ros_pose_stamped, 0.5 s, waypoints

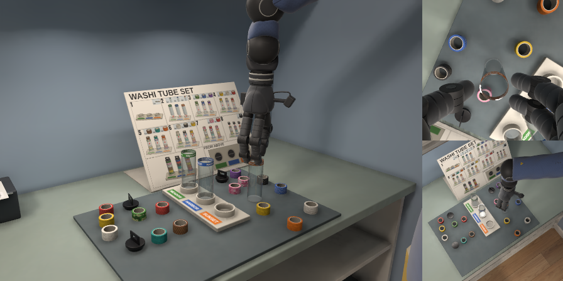R 802 -217 140, 0 1 -100, -58 82 0, 45, tips 0 -35 176, 15 32 178, -15 33 177. Base. Camera 80 304 442, 84 -45 -29, -47 -88 1
pose: {position: {x: 0.8020, y: -0.2175, z: 0.1398}, orientation: {x: -0.302, y: 0.953, z: 0.002, w: 0.003}}
gripper: {position: 0.0449}
thumb: {thumb_x: 0.0000, thumb_y: -0.0348, thumb_z: 0.1763}
index: {index_x: 0.0152, index_y: 0.0324, index_z: 0.1779}
middle: {middle_x: -0.0152, middle_y: 0.0328, middle_z: 0.1775}
base: {forward: 0.0000, left: 0.0000, turn_left: 0.000}

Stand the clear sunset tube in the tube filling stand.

pose: {position: {x: 0.8020, y: -0.2177, z: 0.1144}, orientation: {x: -0.302, y: 0.953, z: 0.002, w: 0.003}}
gripper: {position: 0.0302}
thumb: {thumb_x: 0.0000, thumb_y: -0.0272, thumb_z: 0.1762}
index: {index_x: 0.0152, index_y: 0.0232, index_z: 0.1779}
middle: {middle_x: -0.0152, middle_y: 0.0270, middle_z: 0.1775}
base: {forward: 0.0000, left: 0.0001, turn_left: 0.000}
